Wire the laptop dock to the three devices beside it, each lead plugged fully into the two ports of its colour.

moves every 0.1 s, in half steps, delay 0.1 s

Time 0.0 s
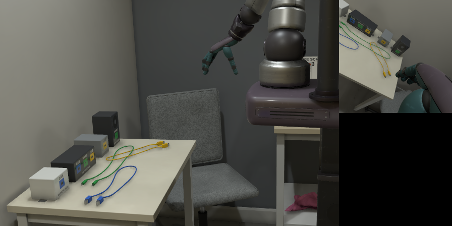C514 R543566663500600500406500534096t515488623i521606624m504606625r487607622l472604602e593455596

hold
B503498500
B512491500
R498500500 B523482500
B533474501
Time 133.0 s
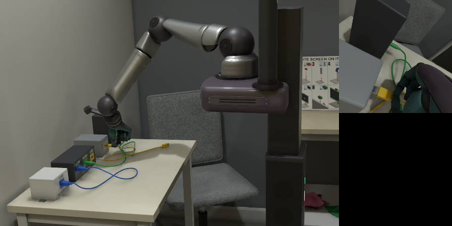C514 R437642681489599504536500593000t516538607i519552608m507545564r490543558l478542553e491524670

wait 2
R498500500t503515491m500500499r499501498l501500499
R496500501
R492500500
R490498501
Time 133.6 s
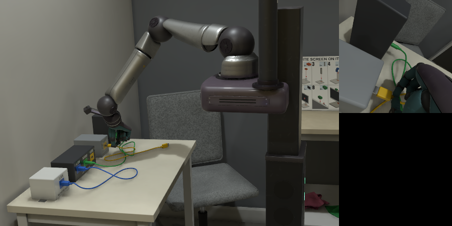C514 R437642681489599504536500593000t516538607i519552608m507545563r490543556l478541551e490525670

R488498501
R488498503
Rt504518489i504484489
Rt504520486i504482486
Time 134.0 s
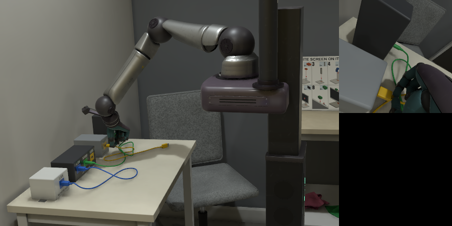C514 R435642681490599504536500593000t516538607i519552608m507545563r490543556l478541551e490526669

R494498500
Rt505521485i505481485r500500501
Rm500500501
R494496501500502500500t505522485i505480484l500500501
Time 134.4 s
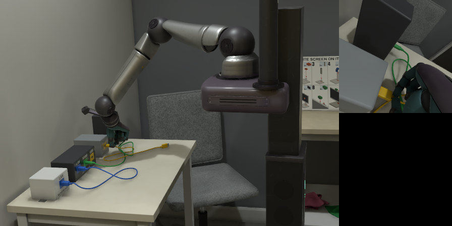C514 R435642681490599504536500593000t516538607i519552608m507545563r490543556l478541551e489526669

R492496502500506500500t505522484r500499501
R486496503500508500500t505523483i505479483
R483496504500510502500i505479482
R479496505500512502500
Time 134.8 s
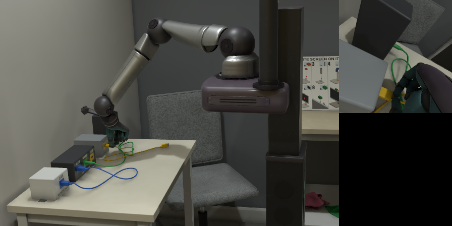C514 R435642681490599504538500592000t516539607i519552608m507545564r490542557l478541552e489526669

R476496504500512502500t506524482i506478481
R478496503
R476494502500504502500t506522485i505479484
R476494502t506519487i505482486
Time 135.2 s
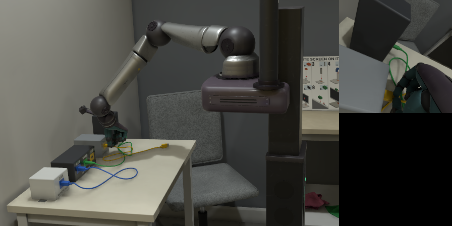C514 R433642682490599505545500589000t514539607i519552608m507545564r490542557l478541552e488529668

Rt506516489i504484488m500500501
Rt506513492i503486491m500499502r500500501l501499501
Rt506510494i503488493m500499503r500500502l501499502
Rt506507496i502491495r500499503l501499502
Rt505504497i501493496m500500503r500499503l501499502
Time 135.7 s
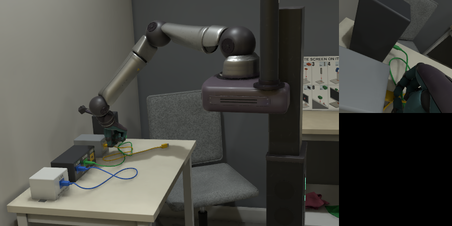C514 R433642682490599505546500589000t513540607i519554609m507544567r490542559l479540554e487529667

R482496502
R492498502t504500499i500498497m500500502r500500502l500500502
R505500503t503492500i499508498m499499503r500500502l500500502
R509500502t502487499i498515499m499499504r500501503
Rt502485501i498515500r500500502l500500502
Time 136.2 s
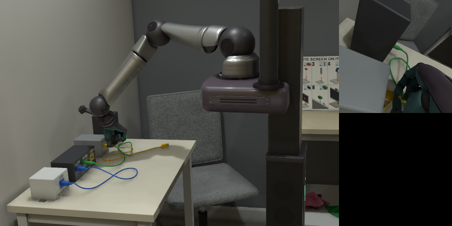C514 R433642682489599505545500589000t514536606i518558607m506543570r490541563l478540557e488528668

Rt503486501m500500502r500500502
R506494499t502494501i500503500m500501502l500500502
R508484498t501499500r500499501
R512472497r500499501
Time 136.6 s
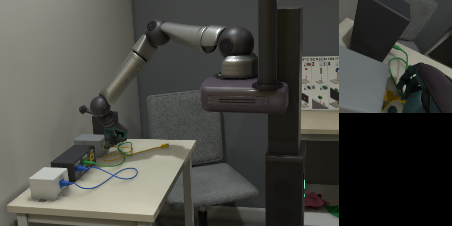C514 R433642682489599505545500589020t517522607i517571608m506543573r490541565l478540558e488527668

R523456494
R535448491t500501500
R541448490
R538458488
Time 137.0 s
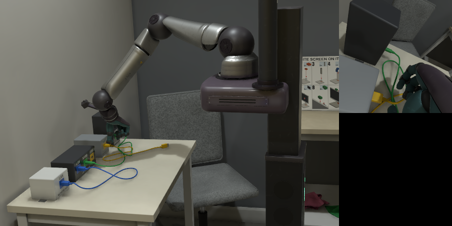C514 R438634681489599505545500589019t517523607i517571608m506544574r490540566l478540559e492518670

R525474494
hold
R504498499
hold
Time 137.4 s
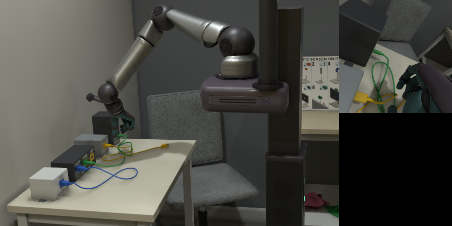C514 R442630680489599505545500589019t518523607i517571608m506544574r490540566l478540559e494515671

hold
hold
R512478499t500505500i500495500
R524458498500504500500
R541446500500522502500i501495500e530462511
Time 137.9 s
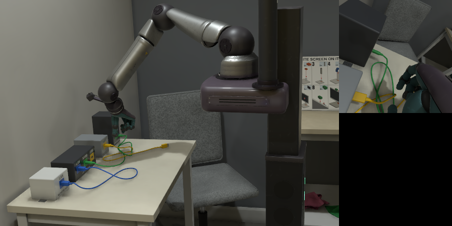C514 R443627680490599505546500589014t518527607i517567608m506544574r490540566l478540559e496512671

R554448503502544501500i501495500
R555462507503562503500t500501500i501495500
R552476510503572503500t500502500
R548492510505576505500t500503500
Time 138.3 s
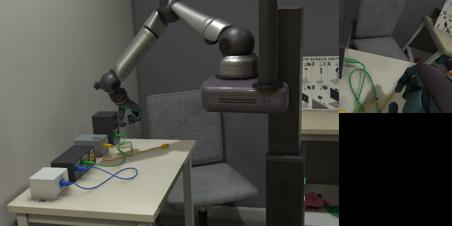C514 R452620681490599509568500573009t518529607i518562608m506544574r490540566l478540559e499508673

R544500511505576503500t500500499
R542506512505576503500t500503498i500495498m500500499r500500499l501500499
R540510512505576503500t500502500i499500500m501500500r500500501l501499500
R538516513506576500500t500504499i500497498m500500499r500500499l501500500
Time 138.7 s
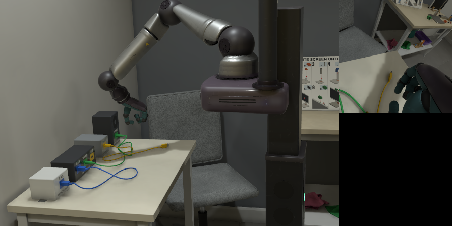C514 R461620683494598517596501527004t517532606i518559607m506543573r490540565l479539559e501511676

R539518515506576499500t500500501i500502501m500500501r500500501l500500501
R534522514506576499500
R534524514506576499500
R533526514506576499500
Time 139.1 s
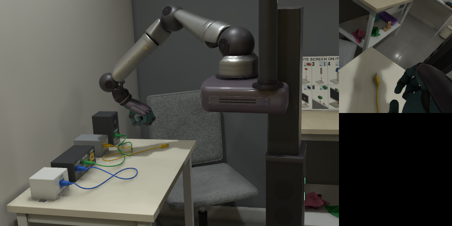C514 R467624686505598522598500478005t517532607i518561608m506543574r490540566l479539560e503518679

R531528515506576499500
R530534513505576497500
R528538513505574497500
R524540513505572497500
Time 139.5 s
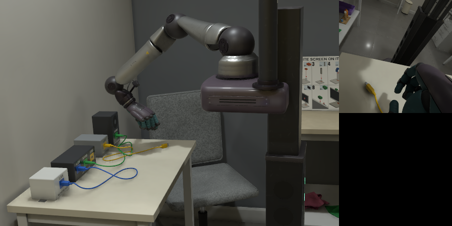C514 R473630689517597520576500435005t517532607i518561608m506543574r490540566l479539560e508526683

R519542512505566497500
R514538507503550497500
R509532504501530498500
R504518501500514500500
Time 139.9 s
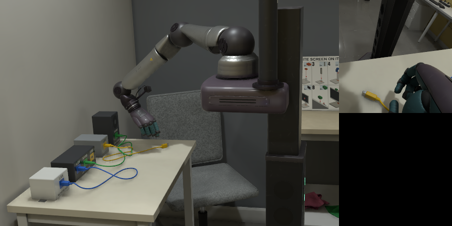C514 R476637690525596515552500414005t517532607i518561608m506543574r490540566l479539560e511532685

hold
hold
hold
R511504503500498500500
R522510507500496500500
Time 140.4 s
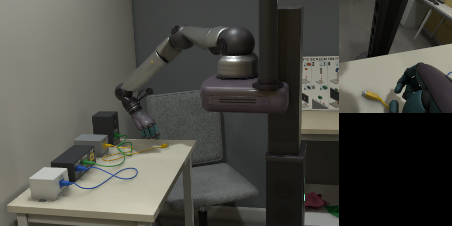C514 R476639691525596514548500412005t517532607i518561608m506543574r490540566l479539560e511534686

R534520510500492500500
R538528513500488500500
R536534513500490500500
R532534512500492500500
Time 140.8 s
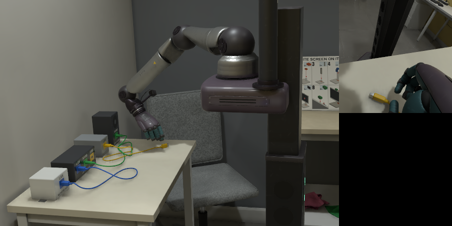C514 R482643693525596515553500415005t517532607i518561608m506543574r490540566l479539560e514536687

R521528509
R510520508
R499512511
R491504515
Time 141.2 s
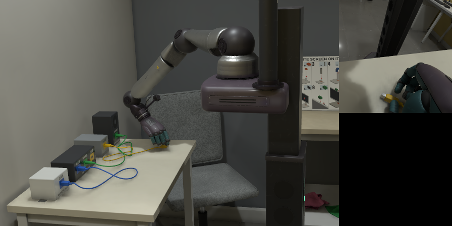C514 R485648695524596516555500416005t517532607i518561608m506543574r490540566l479539560e514539687

R488500518
R486500516
R485504514
R484506508
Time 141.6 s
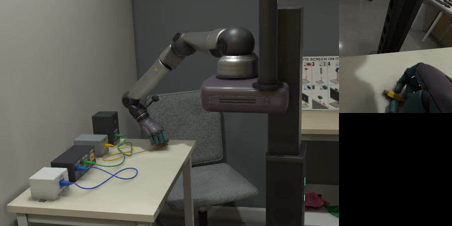C514 R483648698525596516555500416005t517532607i518561608m506543574r490540566l479539560e513541686

hold
R496502499
Ri499501500
hold
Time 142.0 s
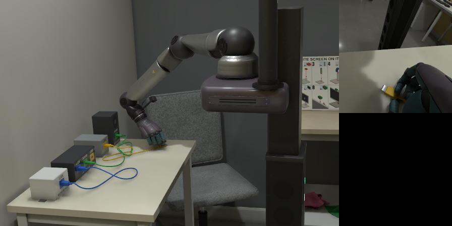C514 R481649699525596516555500416005t517532607i518561608m506543574r490540566l479539560e511544685

hold
hold
hold
hold
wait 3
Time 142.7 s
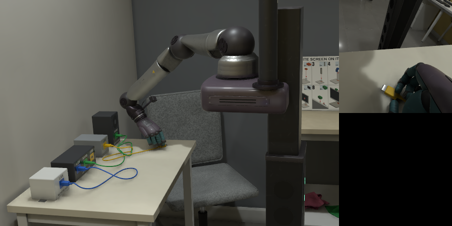C514 R481649699524596516555500417005t517532607i518561607m506543574r490540566l479539560e511544685

hold
R495500495
R491502490
R490504486
R492504485
R497506488i499501501
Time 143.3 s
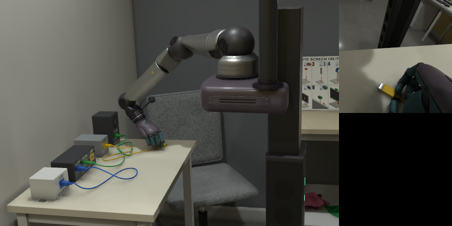C514 R479650697525596516555500416005t517532607i518561607m506543574r490540566l479539560e509544684

R499508494
hold
R500504502i500499500
hold
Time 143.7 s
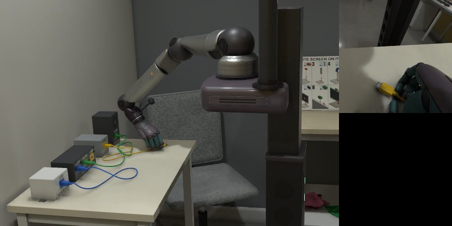C514 R479651697524596516555500417006t517532607i518562608m506543574r490540566l479539560e509545684

hold
hold
hold
R501498498t500505500i501495500
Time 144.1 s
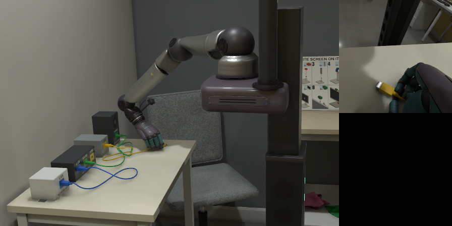C514 R479651697524596516555500417006t517532607i518561608m506543574r490540566l479539560e509546684

hold
R503498495i501494500
R503498495i500494500
R503498495i500495499
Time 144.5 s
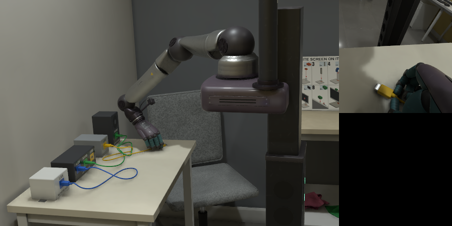C514 R479651697524596516555500416000t517536607i519555609m506543574r490540566l479539560e509545684

R503498495t501503497i501494496m500500499r500500499
Rt502515490i503485489m500500497r500500497l500500498
Rt504525482i506477481l501500497
R501498498t504526481i506476480m500500497r500500497
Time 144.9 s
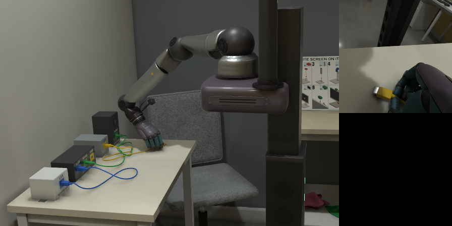C514 R479651696524596516555500416000t518538605i519552607m506543572r490540564l478539559e509545684

Rm500500497r500500497l501501497
Rm500500497r500500497
Rm500500497r500500497l500500498
Rt504525481i506476480m500500497r500500497l500500498
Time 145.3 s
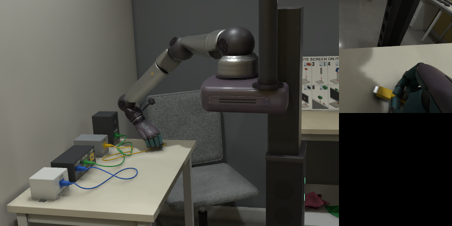C514 R479651696524596516555500416000t518539605i519552607m506544568r490540561l479540555e509545684

hold
Rm500500497r500501497l500501498
R501496498
R501486498
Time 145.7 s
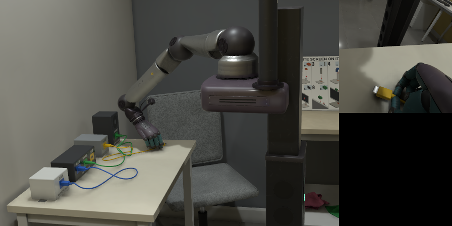C514 R479651696524596516555500416000t518539605i519552607m507544565r490541558l479541553e509545684

R499470494500498500500m500501498r499501499l500501498
R492448484500490500500
R484432469500478500500
R476430453502458500500t504525481r500502499
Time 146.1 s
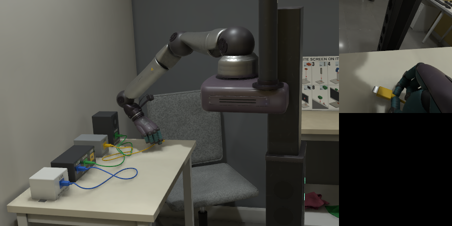C514 R478643694523596517560500420000t518539605i519552607m507545563r490542556l478542551e509537685

R471440441501442498500
R464454433501430498500
R461466429500426498500
R461478429501426498500
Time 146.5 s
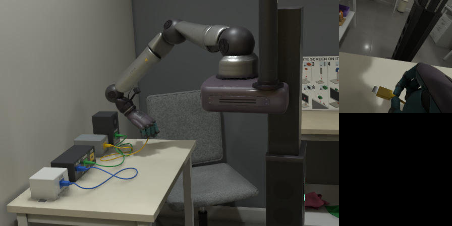C514 R472635684517595525584500445000t518539605i519552607m507545563r490543556l478542550e504528681

R464484431501426498500
R462490431501426498500
R462496431501426498500
R460500434503426497500e450492449
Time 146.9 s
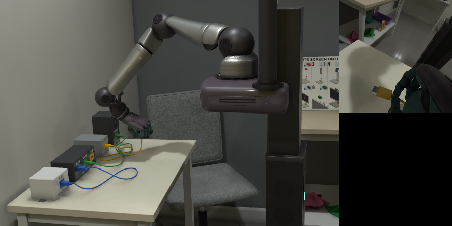C514 R464632672504595531599499490000t518539605i519552607m507545563r490543556l478542550e494522673

R460504434503426497500
R459506436502424500500
R460510438502424500500
R460512442502424501500
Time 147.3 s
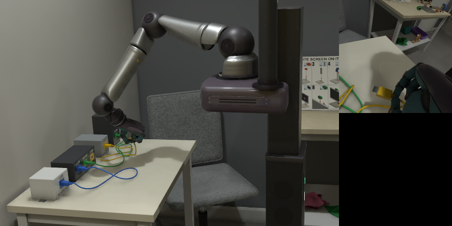C514 R456633660491595531593497537000t518539605i519552607m507545563r490543556l478542550e485520663

R459516444502424501500
R458520449502424501500
R460524455504426501500
R462526464504432501500
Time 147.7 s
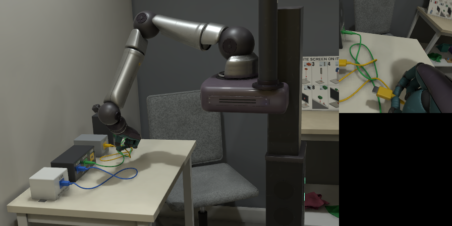C514 R446637649475594524561496579000t518539605i519552607m507545563r490543556l478542550e477519651

R466526473502440501500
R474522486500456500500
R484516496500470500500
R494510500
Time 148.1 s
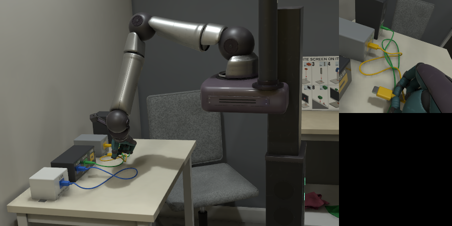C514 R441641645469594516535495593000t518539605i519552607m507545563r490543556l478542550e475520648

hold
hold
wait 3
R503498503
hold
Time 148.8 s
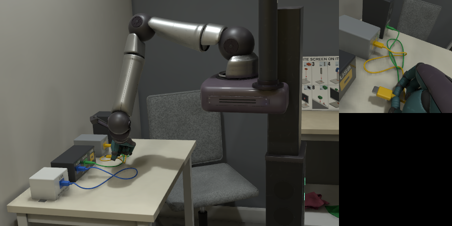C514 R440642645468594515531495595000t518539605i519552607m507545563r490543556l478542550e474521647

R503498503
hold
hold
hold
R487500505500500498500
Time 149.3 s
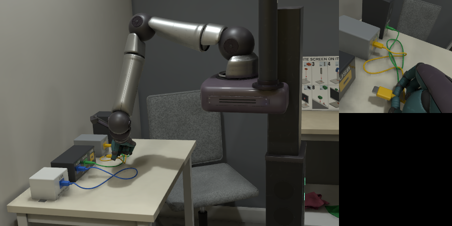C514 R440642646468594515531495595000t518539605i519552607m507545563r490543556l478542550e475521647

R471502507499502494500
R455502511498504490500
R450502513497506488500
R455500511e496522499
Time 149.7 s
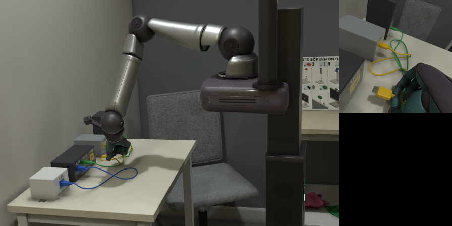C514 R433643647474595515533494594000t518539605i519552607m507545563r490543556l478542550e474523647

R469498508
R485498506
hold
hold
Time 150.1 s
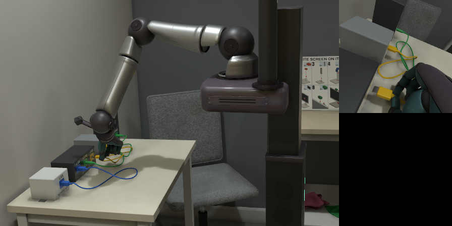C514 R429643649475596515534494594000t518539605i519552607m507545563r490543556l478542550e474524647

hold
R498500500
R496500499
R492500500
R490498501
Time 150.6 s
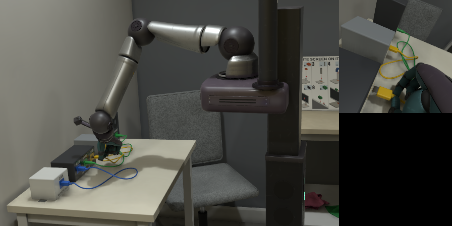C514 R428643649475596515534494594000t518539605i519552607m507545563r490543556l478542550e473525647

R490498502
R488496503
hold
hold
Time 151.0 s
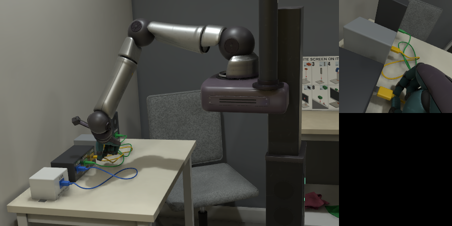C514 R427643649476596515534494594000t517539605i519553607m507545563r490543556l478542550e473525646

hold
R490498502500504502500
R486498502500508500500
R482498502500512500500
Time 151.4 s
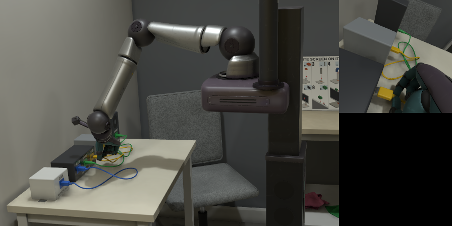C514 R426643649475596515535494593000t516539605i519553607m507545563r490543556l478542550e473525646

R480496503500512500500
R476496504500510502500
R474496504500506502500
R478498502
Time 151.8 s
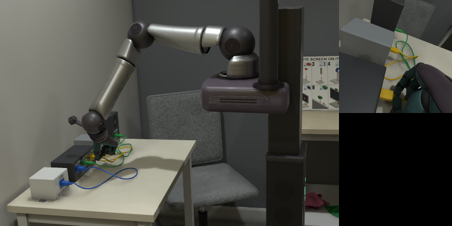C514 R425643649477596517543494590000t514540605i519553607m507545563r490543556l478542550e472528645

R478494502
R478494502
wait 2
R492496502t507521485i506477482m500500501r500500501l500500501
R504496501t505509494i502491492m500499505r500499502
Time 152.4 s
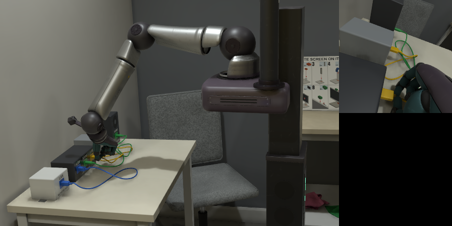C514 R425643649477596517543494590000t514541605i519553608m507545563r490543556l478542550e472528645

R506498500500500500500t503490501i499510499m500500507r500498505l501498505
Rt502486501i498517500m500498508r500497508l501497508
R504496501t501483503i496518501m500500506r500498507
R506494500t502484503i498510501m500500504
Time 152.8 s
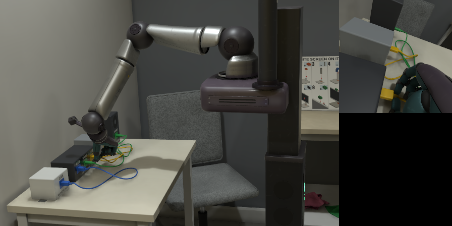C514 R425643649477596517543494590004t516534605i519561607m507544570r490541561l479540555e472528645

R510484498t501493501i499502500r500500502
R515472494t500500499
R528456489r500500501
R542448485t499503499
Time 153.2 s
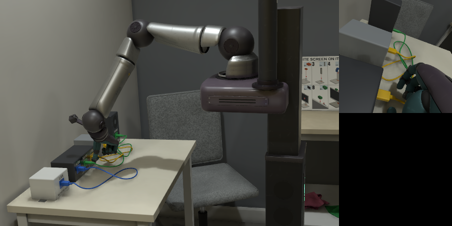C514 R426641649477596517543494590021t517521607i517571608m507544574r490540565l479539559e473525646

R546450486
R542462487t500501500
R529478493
hold
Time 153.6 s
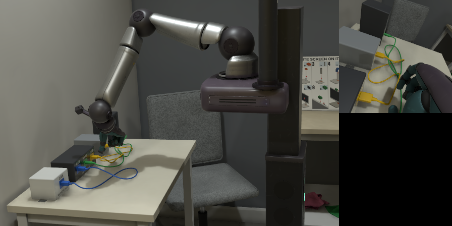C514 R433632646476596517543494590018t517524606i517570608m507544574r490540566l479539559e476516648

hold
hold
R510480498500498500500t499495500i499506500
R521460493500498502500t498489503i498510503
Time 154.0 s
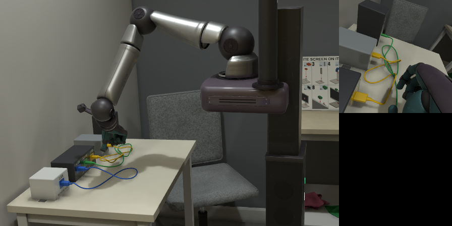C514 R435631646477596517543494590020t517523606i517572608m507544574r490540566l479539559e476514648

R538434488501494504500
R552420487500492506500
R560410485500492508500i500501500e547416513
R563410486500492508500
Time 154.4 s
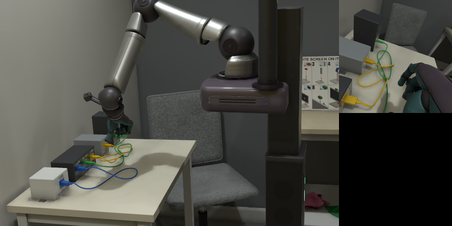C514 R443617643472595516539495592034t515513609i515580611m507544574r490540566l479539559e482501649

R564410486500492506500
R567412487499492504500
R567416487499492504500
R564424490
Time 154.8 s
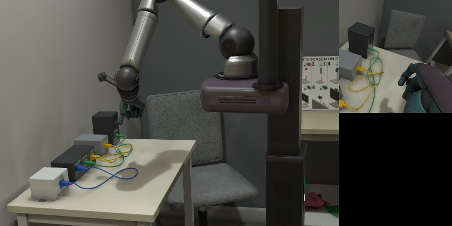C514 R455601640468594514534497594034t515513609i515580610m507544574r490540566l479539559e494485649

R552442493500496502500
R536460495
R518480498
hold
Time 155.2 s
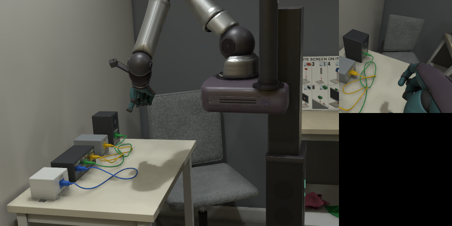C514 R462593639467593514533497594034t515513609i515580610m507544574r490540566l479539559e501476648

hold
hold
hold
hold
